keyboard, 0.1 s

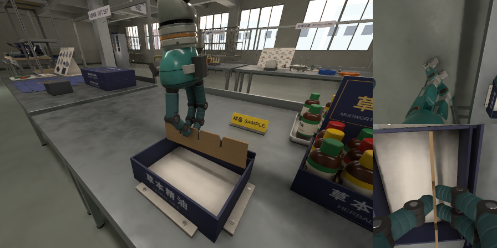R 4 144 267, 10 99 -2, 62 -5 79, 0, tips 0 -8 145, 12 6 146, -12 6 147. L -459 -137 140, 0 100 -1, 64 1 77, 126, tips 0 75 145, 12 -74 147, -12 -74 147. Base. Head 6 27. Camera 251, 0 45 89, 100 0 0

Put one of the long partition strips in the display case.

R> a1 f1 w1
